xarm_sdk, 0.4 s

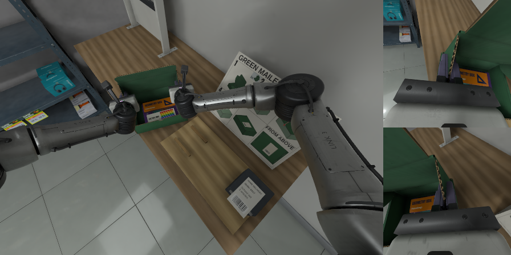R 699 -105 159, 93 -3 -37, -5 -100 -3, 3. L 701 124 160, 93 3 -37, 5 -100 2, 3. Base. Head -17 62. Camera 222 -19 662, 45 -14 -88, -30 -96 0
right.set_servo_cartesian([699.1, -105.4, 158.9, -176.0, -68.3, -6.5])
right.set_gripper_position(26)
left.set_servo_cartesian([700.9, 124.5, 159.8, 176.9, -68.5, 5.5])
left.set_gripper_position(26)
base.move(0.0, 0.0, 0.0)
head.move(-17.2, 61.9)

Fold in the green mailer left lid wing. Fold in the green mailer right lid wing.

right.set_servo_cartesian([680.4, -105.4, 123.1, -168.4, -79.3, -13.6])
right.set_gripper_position(42)
left.set_servo_cartesian([681.6, 125.6, 124.4, 168.6, -79.5, 13.1])
left.set_gripper_position(42)
base.move(0.1, -0.1, 0.0)
head.move(-17.2, 61.8)
